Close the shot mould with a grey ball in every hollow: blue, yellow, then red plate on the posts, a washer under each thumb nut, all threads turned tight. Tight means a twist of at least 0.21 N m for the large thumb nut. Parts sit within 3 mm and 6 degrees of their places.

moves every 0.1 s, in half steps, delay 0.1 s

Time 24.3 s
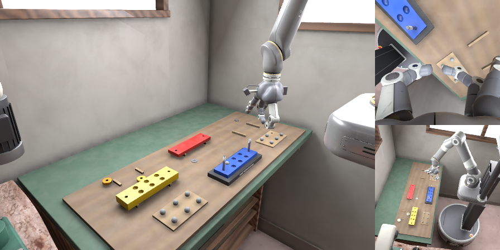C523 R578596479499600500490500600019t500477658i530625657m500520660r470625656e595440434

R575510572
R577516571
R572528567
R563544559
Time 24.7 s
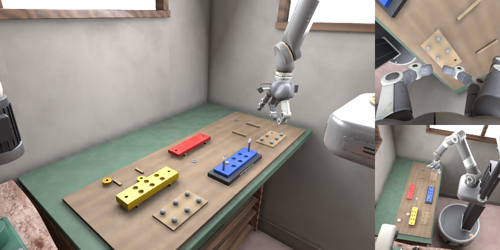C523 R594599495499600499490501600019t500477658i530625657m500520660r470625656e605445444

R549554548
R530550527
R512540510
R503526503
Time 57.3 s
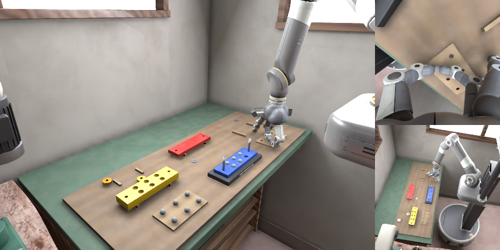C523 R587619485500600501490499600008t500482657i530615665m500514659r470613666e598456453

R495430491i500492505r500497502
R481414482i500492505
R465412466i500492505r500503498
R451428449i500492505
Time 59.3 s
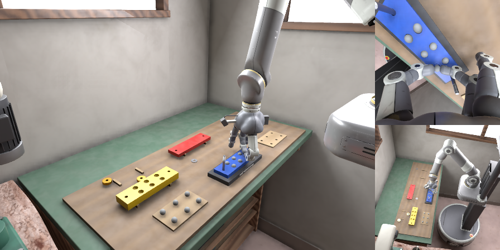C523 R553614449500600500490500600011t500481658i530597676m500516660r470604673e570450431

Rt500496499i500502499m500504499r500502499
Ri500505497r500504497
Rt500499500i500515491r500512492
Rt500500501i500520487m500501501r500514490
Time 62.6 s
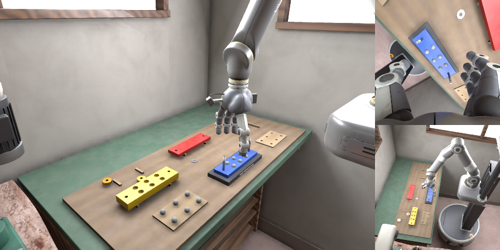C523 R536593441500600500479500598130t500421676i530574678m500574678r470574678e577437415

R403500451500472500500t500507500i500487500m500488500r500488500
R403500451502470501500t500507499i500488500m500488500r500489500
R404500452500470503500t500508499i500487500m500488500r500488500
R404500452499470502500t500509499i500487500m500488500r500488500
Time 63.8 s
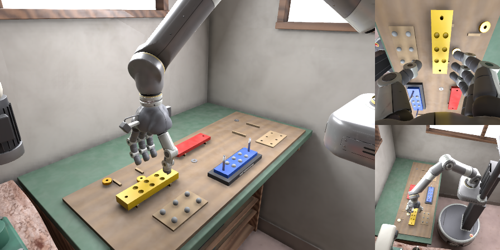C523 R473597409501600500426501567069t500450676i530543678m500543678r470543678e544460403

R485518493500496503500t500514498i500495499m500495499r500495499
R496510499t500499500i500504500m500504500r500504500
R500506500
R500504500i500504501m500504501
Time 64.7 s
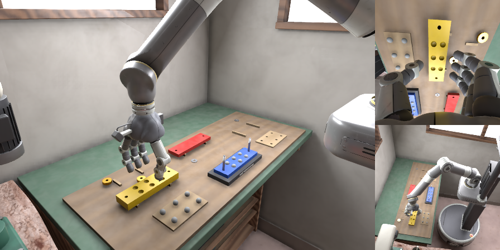C523 R470600408500600500425500566068t500453676i530545678m500545678r470544678e541464404

R502552501
R500556500
R500544500
R500526500
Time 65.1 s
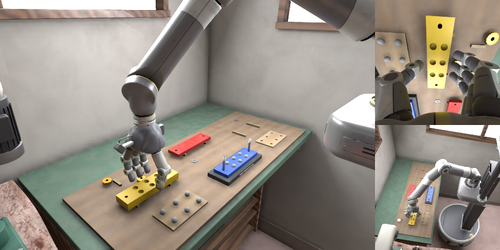C523 R471612409501600500425501566068t500454676i530545678m500545678r470545678e537471404

R500510500
hold
hold
Rt500504500i500496500m500496500r500496500
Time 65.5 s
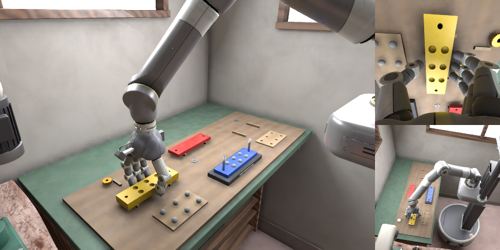C523 R471614409500600500425500566068t500454676i530545678m500545678r470545678e537471404

Rt500512500i500488500m500488500r500488500
Rt500512500i500488500m500488500
Rt500501500i500499500m500499500r500500501
Rt500509498i500497499m500496499r500497500
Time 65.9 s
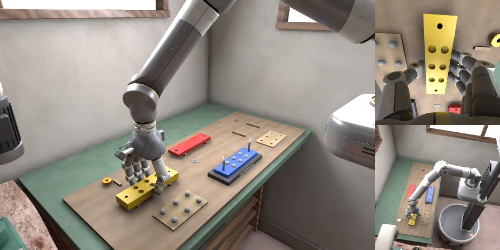C523 R471614409500600500425500566054t500461676i530538678m500538678r470538678e537471404

Rt500522493i500490497m500490497r500490497
Rt500533488i500483495m500482495r500483495
Ri500483496
R502496501t500532489i500482496m500481496r500482496
R502486501
R502470501
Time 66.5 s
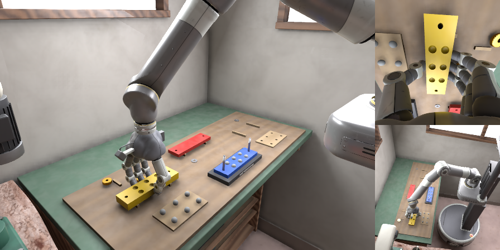C523 R471614409500600500425500566049t500463675i530536677m500536678r470536678e537471404

R508442506
R521418515
R544418528
R567436542
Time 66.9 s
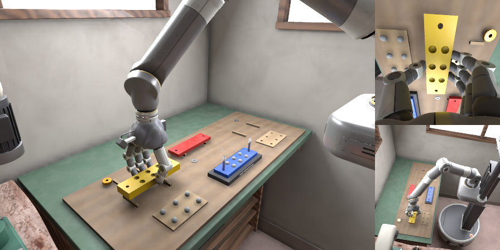C523 R473603410500600500425500566049t500463675i530536678m500536678r470536678e542463404

R582458552
R585472557
R588484557
R588490557
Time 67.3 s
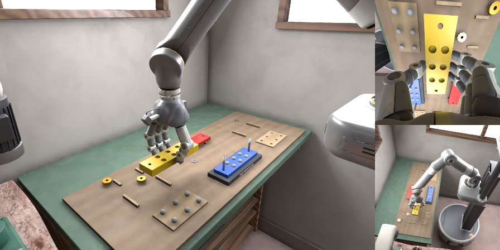C523 R489594421500600500425499566049t500463675i530536678m500536678r470536678e555451409

R588492557
R588494557
R588496557
R588496557
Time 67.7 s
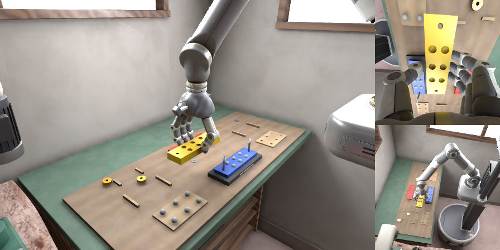C523 R511593435500600500425500566049t500463675i530536678m500536678r470536678e568443416

R585496557
R582496552
R562496541
R542496527
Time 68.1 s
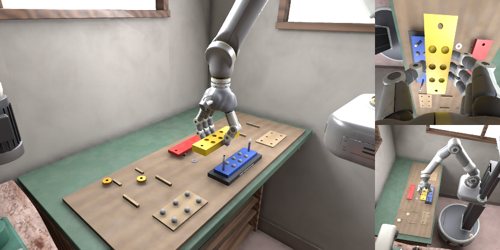C523 R529592447500600500425500566049t500463675i530536678m500536678r470536678e577440422

R523496513
R511496506
hold
hold
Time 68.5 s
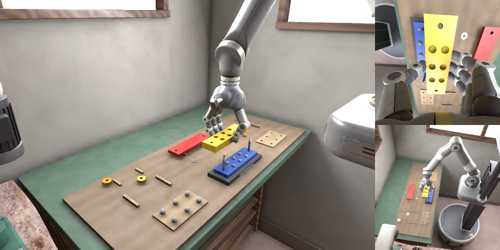C523 R534593450500600500425500566049t500463675i530536678m500536678r470536678e579440422

hold
R500496500
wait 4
R516496490
R532496480
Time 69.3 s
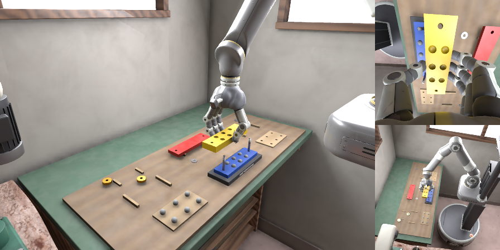C523 R534593450500600500425500566049t500463675i530536678m500536678r470536678e579440422

R544498472
R545502470
R529506480
R512510492
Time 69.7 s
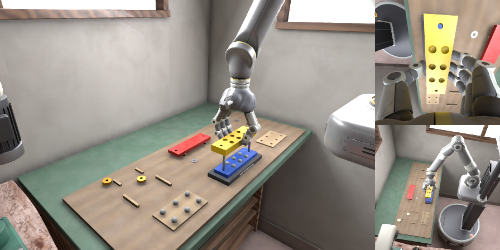C523 R543593444500600500425500566049t500463675i530536678m500536678r470536678e582437420

R501512498500502500500
R501510498
R501506498
R502502501
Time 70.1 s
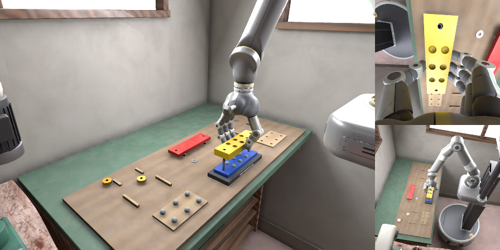C523 R544596443500600500425500567049t500463675i530536678m500536678r470536678e580438421

hold
R500496500
hold
hold
R500514500
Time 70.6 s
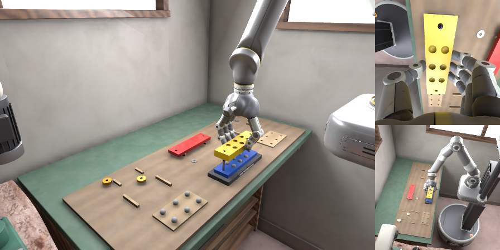C523 R544597443500600500425500567049t500463675i530536678m500536678r470536678e580438421

R500532500
R500544500
R500546500
R501534498
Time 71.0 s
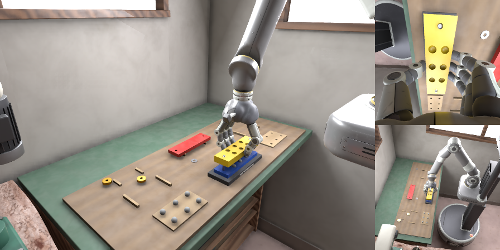C523 R544604443500600500425500567049t500463675i530536678m500536678r470536678e575443424

R500520500t500524493i500486497m500485497r500487497
R500506500t500508498i500495499m500495499r500495499
Rt500499500i500501500m500501500r500501500
Rt500498500i500502500m500502500r500502500
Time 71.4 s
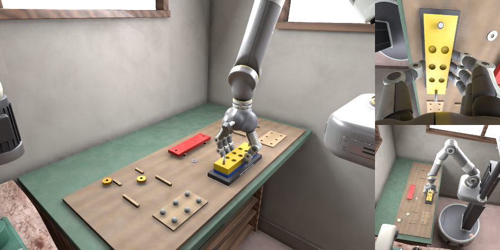C523 R543609443500600501425499567051t500462675i530537678m500536678r470537678e571447426

Rt500498500i500503500m500503500r500503500
Rt500497500i500504500m500504500r500504500
Rt500492500i500507500m500507500r500507500
Rt500493500i500505500m500505500r500505500
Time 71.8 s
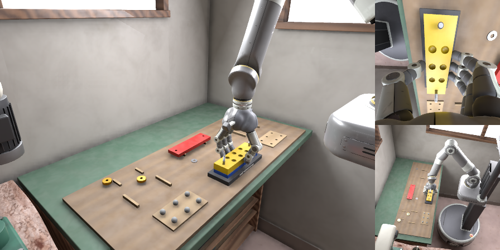C523 R544609443500600500425500567056t500460675i530539678m500539678r470539678e571447426

Rt500495500
hold
hold
R500494500
R500488500
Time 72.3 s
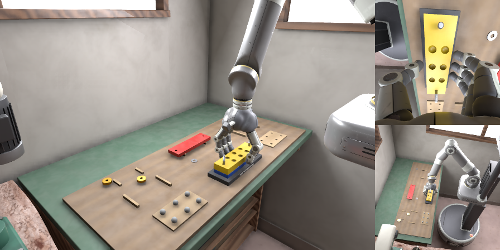C523 R544609443500600500425500567067t500454675i530544678m500544678r470544678e571447426

R502486501
R502488501
R500492500
hold
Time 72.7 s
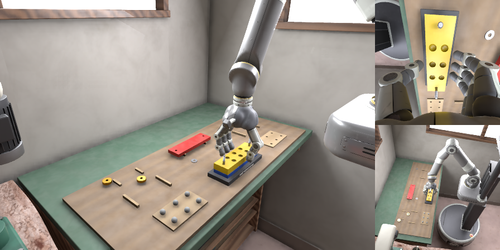C523 R544607443500600501426499567067t500453675i530544678m500544678r470544678e573445425

hold
hold
Rt500497501i500505501m500503500r500505501
Rt500486504i500521502m500514503r500521502
Rt500470504i500546499m500530503r500546499
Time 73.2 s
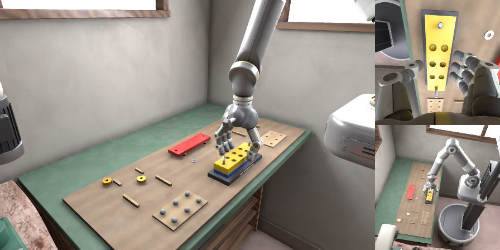C523 R544606443500600500426500567075t500450677i530551679m500548679r470551679e573444425

Rt500461500i500565485m500537500r500564486
Rt500470498i500556478m500532497r500551482
Ri500528485r500533481
Rt500489497i500514490r500517487
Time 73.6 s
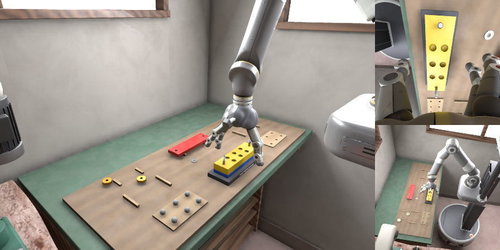C523 R544606443500600500425500567152t500413678i530617663m500588679r470615665e573444425

Rt500494498i500508494
hold
R500490500500498500500t500507500m500492500
R500472500500496500500t500512500m500488500
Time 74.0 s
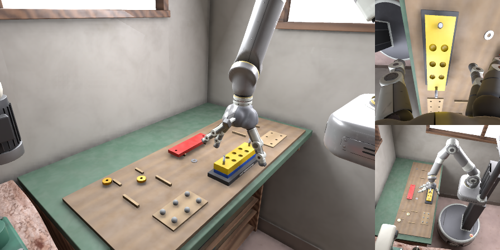C523 R544606443500600500425500567152t500408676i530625657m500590678r470624657e573444425

R497446497500494500500m500489499e542466483
R494420492500492500500t500509499m500490499
R487406484500490500500t500507499m500489499
R475406474498486499500t500507500m500488500
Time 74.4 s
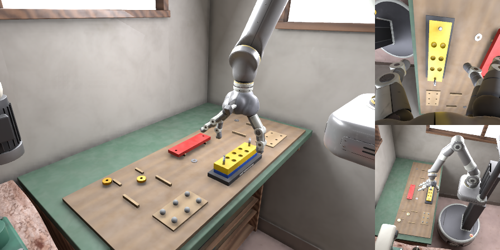C523 R542592442499600501422499563129t500421676i530625657m500574678r470625657e582437420

R459422461498484499500t500507500m500488500
R445444447498484499500t500507500m500487500
R432468434498482499500t500508499m500488500
R426488429498480499500t500508499m500488500
